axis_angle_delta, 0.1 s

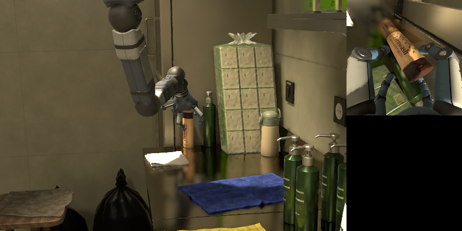R 514 -98 926, 52 -10 -85, 78 -35 52, 88, tips 0 -52 147, 52 0 146, 0 52 147, -52 0 146. Base. Camera -1540 -535 1369, 95 24 -20, 24 -97 -3

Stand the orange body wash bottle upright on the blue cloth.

position: 0.0 0.0 0.0; gripper: 8.1; thumb: 0.0 0.5 0.0; index: -0.5 0.0 0.0; middle: 0.0 -0.5 0.0; ring: 0.5 0.0 0.0
base: 0.0 0.0 0.0
